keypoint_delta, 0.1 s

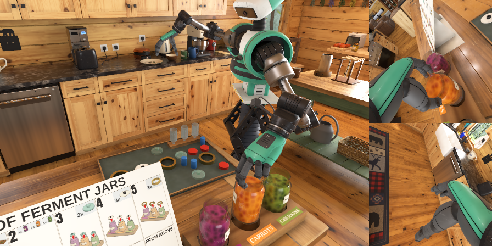R -99 274 1423, 1 100 1, -100 0 5, 96, tips 15 -12 123, 21 106 124, 4 106 125, -13 107 122, -28 104 102. L 189 427 513, 0 100 1, 80 0 60, 58, tips 15 -10 125, 24 -83 125, 6 -83 125, -10 -43 56, -22 -41 51. Base. Camera 1547, 0 46 89, 100 -1 0

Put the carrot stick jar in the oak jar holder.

R500500501500500500500500500t500500500 L501497501488500491512500508t503460490i498521497m500520495r500500500l500500500 B500500500
